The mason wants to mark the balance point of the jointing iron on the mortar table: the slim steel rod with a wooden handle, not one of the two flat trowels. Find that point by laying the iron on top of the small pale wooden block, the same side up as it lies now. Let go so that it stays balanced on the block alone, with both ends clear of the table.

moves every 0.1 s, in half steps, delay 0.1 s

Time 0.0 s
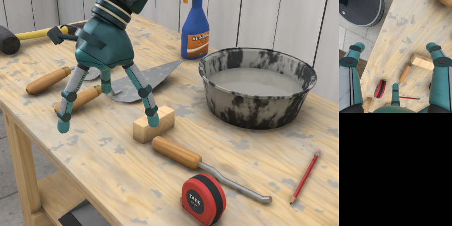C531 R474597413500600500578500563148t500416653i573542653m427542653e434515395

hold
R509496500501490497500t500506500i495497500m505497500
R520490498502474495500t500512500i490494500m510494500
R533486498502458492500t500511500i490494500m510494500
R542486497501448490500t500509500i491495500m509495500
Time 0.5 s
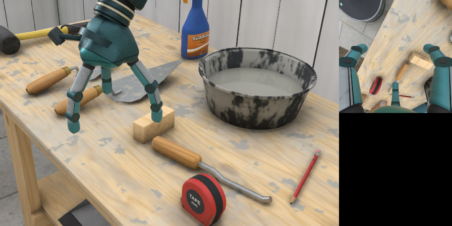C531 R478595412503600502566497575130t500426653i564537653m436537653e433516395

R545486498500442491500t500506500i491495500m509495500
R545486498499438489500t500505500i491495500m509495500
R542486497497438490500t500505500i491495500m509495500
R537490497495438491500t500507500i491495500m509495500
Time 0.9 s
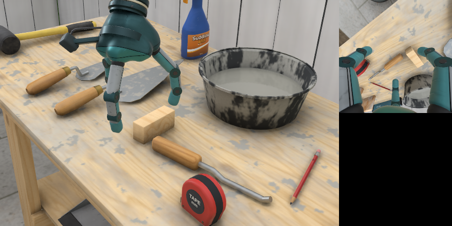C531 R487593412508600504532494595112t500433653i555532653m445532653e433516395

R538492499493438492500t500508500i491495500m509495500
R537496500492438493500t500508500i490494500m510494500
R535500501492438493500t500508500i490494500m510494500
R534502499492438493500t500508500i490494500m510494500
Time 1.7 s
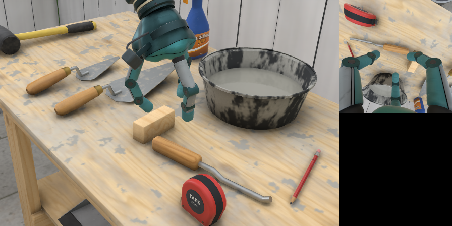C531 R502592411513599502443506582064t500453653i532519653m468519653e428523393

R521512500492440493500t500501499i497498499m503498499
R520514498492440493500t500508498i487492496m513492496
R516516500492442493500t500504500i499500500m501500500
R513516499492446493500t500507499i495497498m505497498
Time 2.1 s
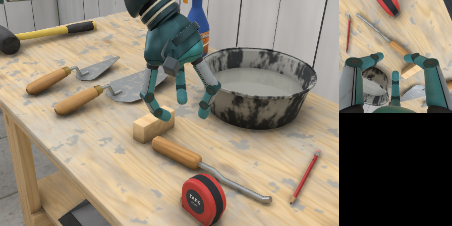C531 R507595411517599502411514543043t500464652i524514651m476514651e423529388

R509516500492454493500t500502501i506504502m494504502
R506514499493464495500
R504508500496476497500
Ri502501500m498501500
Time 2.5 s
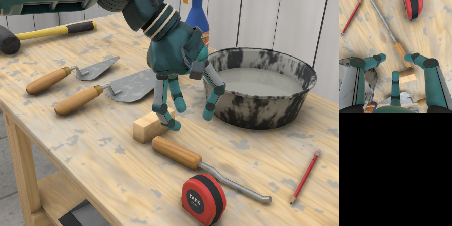C531 R508597411519598502403519518050t500466653i528516653m472516653e422531385

hold
hold
hold
R500506500
R500520500e501518502
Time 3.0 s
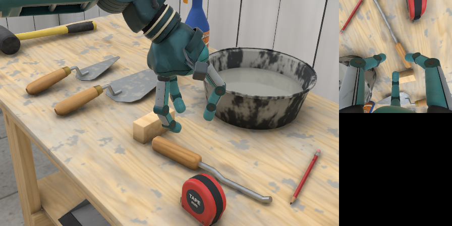C531 R509598411520598502403519516051t500466653i529517652m471517652e422532385

R500534500e500536500
R500542500e498546501
R501534502e500538500
R500518500e500522500
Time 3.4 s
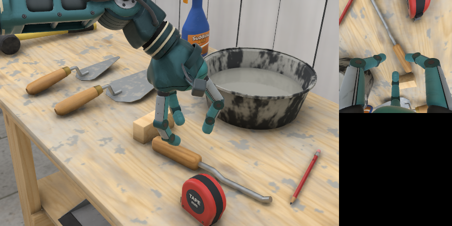C531 R508605411519598502403519516051t500466653i529517652m471517652e422538385

hold
hold
hold
hold
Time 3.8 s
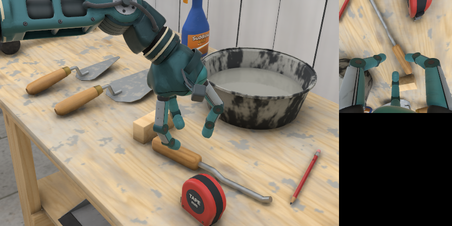C531 R508606411519598502403519516051t500466653i529517652m471517652e422541385

R501518502
R501534502
R501540502
R501538502
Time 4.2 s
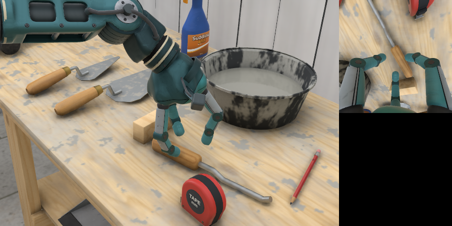C531 R509612411519598502403519516051t500466653i529517652m471517652e424539386

R500532500
R500522500
R500510500
hold
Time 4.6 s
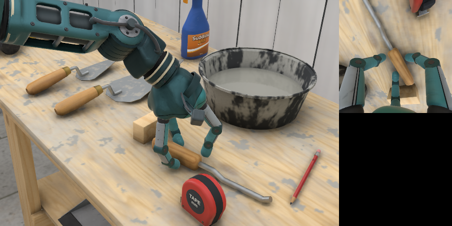C531 R509617411519598502403519516051t500466653i529517652m471517652e426536387

R500500500
Rt500503500i498499500m502499500
Rt500506500i496498500m504498500
hold
Rt500506500i496498500m504498500
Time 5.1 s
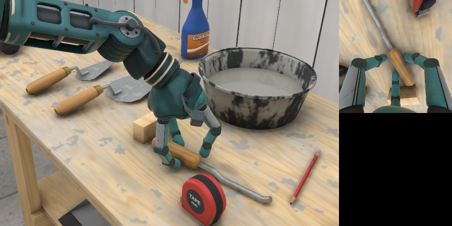C531 R509617411519598502403519516044t500471653i527515652m473515652e427535387

Rt500506500i496498500m504498500
Rt500506500i496498500m504498500
Rt500506500i496498500m504498500
Rt500506500i501500500m504498500
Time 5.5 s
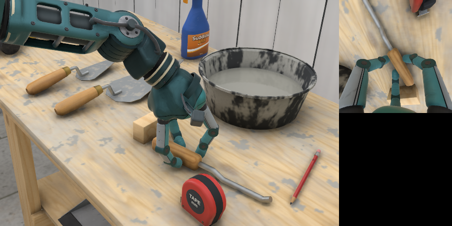C531 R509617411519598502403519516035t500477653i524514653m477513652e427535387

Rt500506500m504498500
Rt500507499m504498500
Rt500502499m504498500
Rm504498500
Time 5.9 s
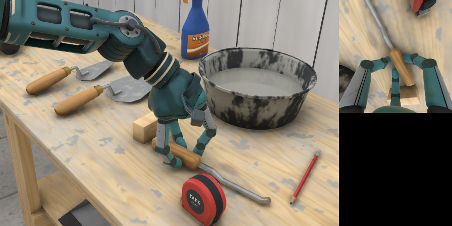C531 R509617411519598502403519516029t500483653i526515653m482510652e427535387

Rm504498500
Rm504497500
Rm505497500
Rm505497500
Rm506497499
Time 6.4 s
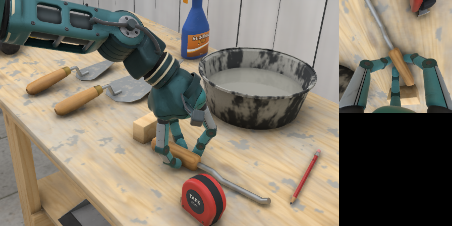C531 R509617411519598502403519516027t500482653i526515653m485509653e427535387

Rm507496499
Rm507496499
Rm507496499
hold
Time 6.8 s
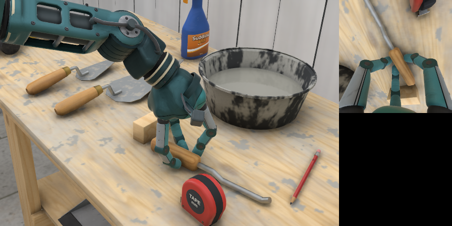C531 R509617411519598502403519516025t500482652i527515653m488507654e427535387

Rt500503499i494497498m507496496
Rt500507497i490494496m511494493
Rt500509496i486492495m514492491
Rt500506497
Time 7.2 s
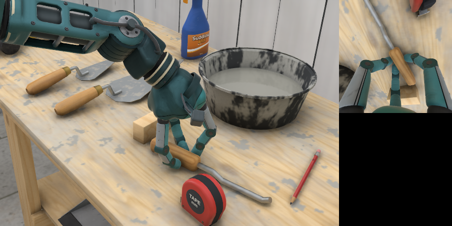C531 R509617411519598502403519516020t500486651i527516653m491505653e427535387

hold
Rm511494493
R500500500
hold
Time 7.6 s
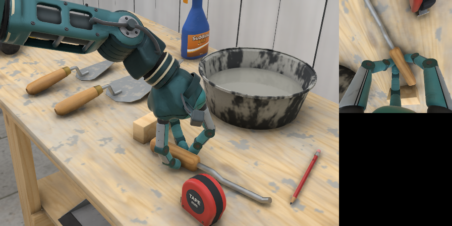C531 R509617411519598502403519516017t500489649i527516653m493504652e427535387

hold
R500478500
R499452503
R489432517498500501500t500501500m510495494
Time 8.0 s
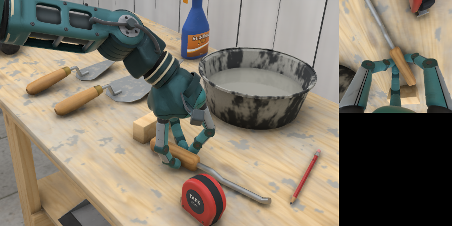C531 R509616411519598502403519516017t500490649i527516653m493504652e425537387

R475426537495502503500
R462448563490504506500m510495494
R452476579489504509500m510495494
R452494579489504509500i486492494m510495494
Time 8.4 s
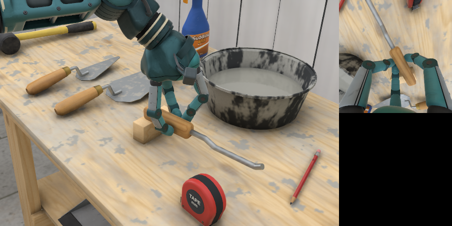C531 R504603418518598498403518517016t500490649i527516653m493504652e420540389

R459500566490502508500m510495494
R470504549493502504500m510496494
R477506533495502503500m510496494
R487504518m510496495
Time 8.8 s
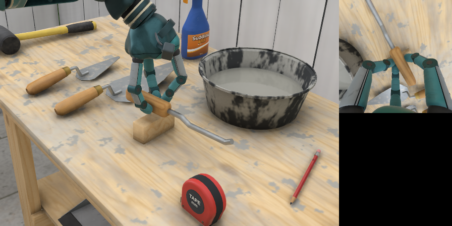C531 R495603434512599491403514518016t500490649i527516653m493504652e421532402

Rm510496495
Rm510496495
Rm510496494
R499500498m510496494
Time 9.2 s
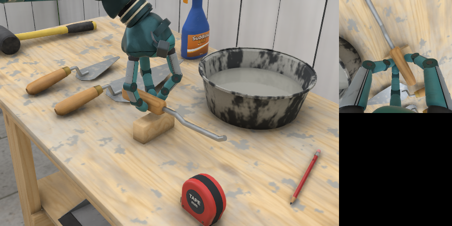C531 R494603435512599490403513518017t500490649i527516653m493504652e421531403

R496508497499500503500m510496494
R494518494m510496495
R495520496499500503500m510497495
R495520496m510497495
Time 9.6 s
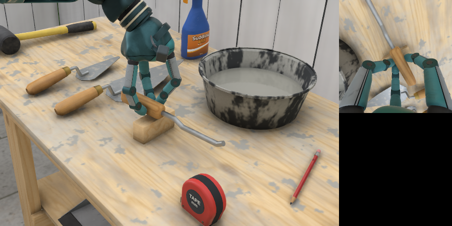C531 R493606434510599490402512518017t500490649i527516653m493504652e422531403

R499514498m510497494
R500510500m510497494
Rm510497495
Rm509498496
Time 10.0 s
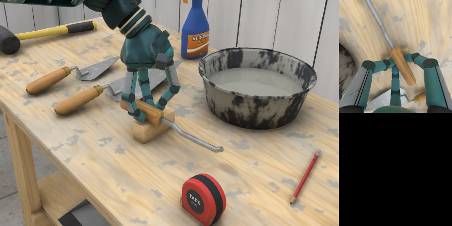C531 R493608434510599490402512518016t500490649i528516653m494504651e423529404

Rm509498496
Rm509498496
R497504499i489494496m507498497
Ri496498499m502499499
R500504500t500499500i501500500m499500500
Rt500498500m499501500
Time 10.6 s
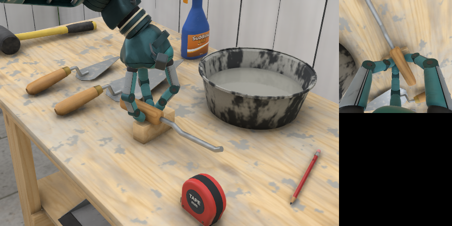C531 R493608434510599490402512518017t500490649i528516653m493504652e423529404

Rt500497500i501501500m498501500
Rt500497500i501501500m497502500
Rt500492501i504503500m493504500
Rt500485502i510506499m481511500
